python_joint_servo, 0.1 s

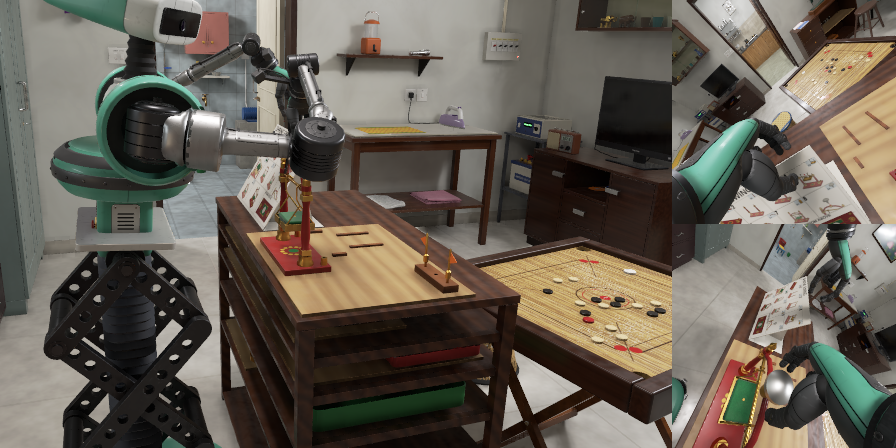R joints 86 17 -63 103 80 -79 9, 396 115 309, 1 -1 -100, 28 96 -1, 64, tips 15 7 125, 24 86 125, 7 86 125, -10 40 61, -22 40 56. L joints 54 84 -22 110 80 -80 23, 474 399 356, 8 -1 -100, -100 0 -8, 36, tips 15 -21 124, 24 -73 126, 7 -72 125, -10 -40 66, -21 -39 60. Torso joints 302. Base. Camera -61 -1365 563, 35 89 -29, 94 -35 3
right.servo_j([1.493, 0.288, -1.104, 1.793, 1.403, -1.385, 0.151])
right.gripper.move(0.064)
right.move_thumb(0.015, 0.007, 0.125)
right.move_index(0.024, 0.086, 0.125)
right.move_middle(0.007, 0.086, 0.125)
right.move_ring(-0.010, 0.040, 0.061)
right.move_little(-0.022, 0.040, 0.056)
left.servo_j([0.943, 1.459, -0.388, 1.916, 1.388, -1.390, 0.396])
left.gripper.move(0.036)
left.move_thumb(0.015, -0.021, 0.124)
left.move_index(0.024, -0.073, 0.126)
left.move_middle(0.007, -0.072, 0.125)
left.move_ring(-0.010, -0.040, 0.066)
left.move_little(-0.021, -0.039, 0.060)
torso.move(0.302)
base.move(0.000, 0.000, 0.000)

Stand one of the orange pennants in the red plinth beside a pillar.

right.servo_j([1.507, 0.281, -1.095, 1.782, 1.413, -1.396, 0.151])
right.move_thumb(0.016, 0.006, 0.125)
right.move_middle(0.006, 0.086, 0.125)
right.move_ring(-0.010, 0.041, 0.063)
right.move_little(-0.021, 0.040, 0.057)
left.servo_j([0.943, 1.460, -0.387, 1.916, 1.389, -1.389, 0.396])
left.move_middle(0.006, -0.072, 0.125)
left.move_little(-0.021, -0.039, 0.059)
